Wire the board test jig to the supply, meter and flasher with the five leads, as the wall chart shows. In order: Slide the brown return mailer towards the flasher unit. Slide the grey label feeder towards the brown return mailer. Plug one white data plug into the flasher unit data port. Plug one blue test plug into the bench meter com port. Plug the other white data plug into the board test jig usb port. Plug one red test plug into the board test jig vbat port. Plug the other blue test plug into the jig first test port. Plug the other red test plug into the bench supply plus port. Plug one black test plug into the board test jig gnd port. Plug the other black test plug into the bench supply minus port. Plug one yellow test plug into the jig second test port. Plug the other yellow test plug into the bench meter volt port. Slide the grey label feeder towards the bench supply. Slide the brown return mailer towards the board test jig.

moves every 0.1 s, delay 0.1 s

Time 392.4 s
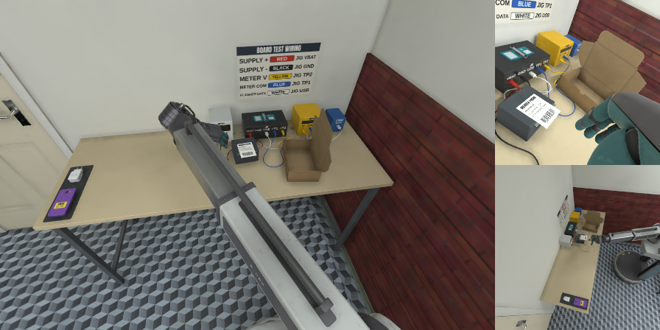C546 R463649421492596525595500531080t515500622i521594622m504595623r487596620l472595602e456603377 E500546

hold
hold
hold
hold
hold
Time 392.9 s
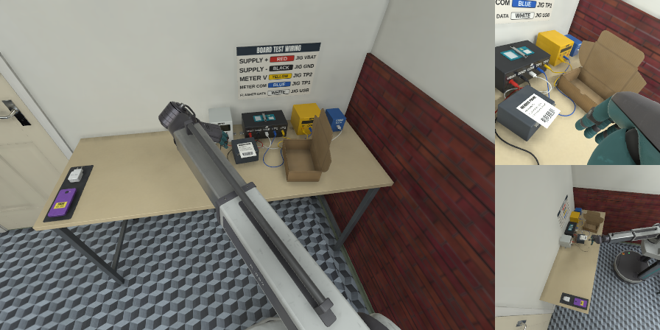C546 R463649422492596525595500532080t515500622i521594622m504595623r487596620l472595602e456603377 E500546

done
